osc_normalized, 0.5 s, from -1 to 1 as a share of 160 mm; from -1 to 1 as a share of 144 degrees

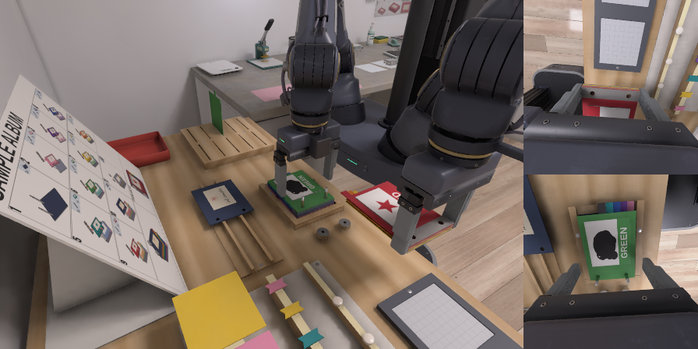R 421 179 60, 0 0 -100, -100 -1 0, 102. L 390 416 114, 0 0 -100, 100 0 0, 90. Base. Camera 722 581 413, -37 -74 -56, -89 46 -2

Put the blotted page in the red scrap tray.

[-0.003, 0.003, -0.131, 0.000, 0.000, 0.000, -0.86, 0.000, 0.000, 0.000, 0.000, 0.000, 0.000, -0.53, 0.000, 0.000, 0.000]
